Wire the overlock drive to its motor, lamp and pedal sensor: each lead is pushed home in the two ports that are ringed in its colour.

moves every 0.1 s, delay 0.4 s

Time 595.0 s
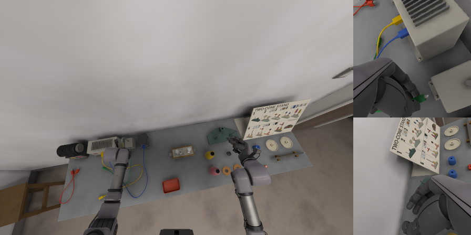C565 R576663292447543573581553527022t515528624i522566625m505565625r489540566l473538559e575643169 L413721281550584521579446528005t513466624i521446626m505446625r488458556l472461551e426651196 E500565

hold
hold
L499499501
L498499503
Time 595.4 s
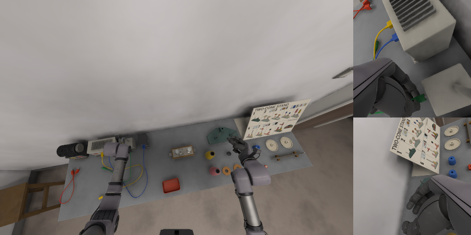C565 R576663292447543573581553527022t515528624i522566625m505565625r489540566l473538559e575643169 L412721284551584517579446529005t513466624i521446626m505446625r488458556l472461551e426652203 E500565

L498499504
L499500505
L499499505
L500498506
L500498506
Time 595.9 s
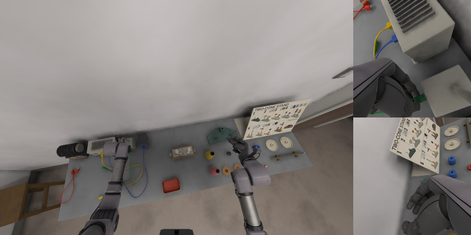C565 R576663292447543573580553527022t515528624i522566625m505565625r489540566l473538559e575643169 L412721284551584517579447529005t513466624i521446626m505446625r488458556l472461551e425652204 E500565

hold
hold
L500498508
L500497511
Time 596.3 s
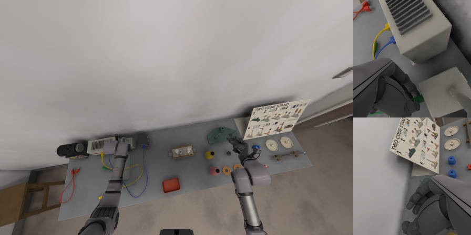C565 R576663292447543573580553527022t515528624i522566625m505565625r489540566l473538559e575643169 L412721286551585516579447530005t513466624i521446626m505446625r488458556l472461551e425651206 E500565

L500496514
L501496515
L501498514
hold
L500498512
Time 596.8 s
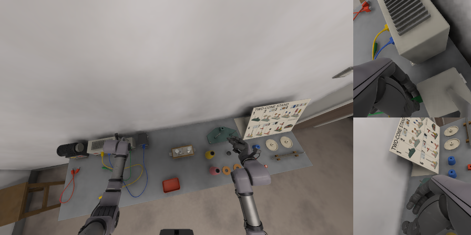C565 R576663291447543573580553527022t515528624i522566625m505565625r489540566l473538559e575643169 L411721286551585516579447530005t512466624i521446626m505446625r488458556l472461551e425651207 E500565

L500497512
L501495513
L501494513
L502495513
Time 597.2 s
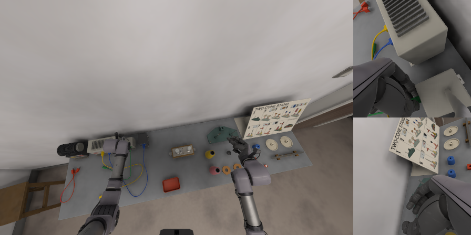C565 R576663291447543573580553527022t515528624i522566625m505565625r489540566l473538559e575642169 L411720287551584517579446529005t512465624i521446626m505446626r488458556l472461551e425651208 E500565

L503497512
L502499509
L501500504
L500501502
L500501500
